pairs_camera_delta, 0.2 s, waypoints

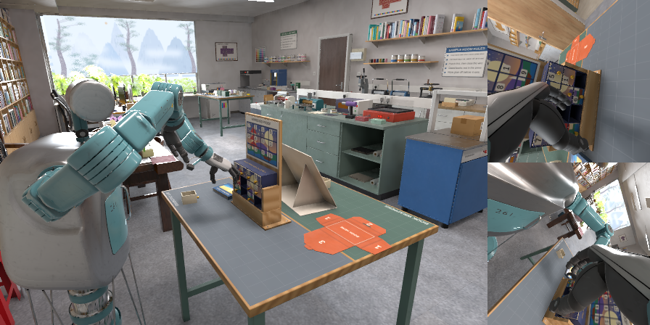R -191 -22 927, 32 84 44, -48 -26 84, 68, tips 15 5 125, 21 88 125, 4 88 126. L -80 77 1260, 7 74 67, -100 1 8, 72, tips 15 -3 124, 21 -90 125, 4 -91 125. Base. Camera 628, -3 -95 -30

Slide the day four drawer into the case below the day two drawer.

R: position x=+1 y=+0 z=-1 rotation rx=-0.1 ry=+0.2 rz=-0.5 grip=+1 thumb thumb_x=+0 thumb_y=+0 thumb_z=+0 index index_x=+0 index_y=+0 index_z=+0 middle middle_x=+0 middle_y=+0 middle_z=+0 | L: position x=-30 y=-5 z=+51 rotation rx=-0.8 ry=-27.0 rz=-8.3 grip=+1 thumb thumb_x=+0 thumb_y=+0 thumb_z=+0 index index_x=+0 index_y=+0 index_z=+0 middle middle_x=+0 middle_y=+0 middle_z=+0 | base forward=+0 left=+0 turn_left=+0.0
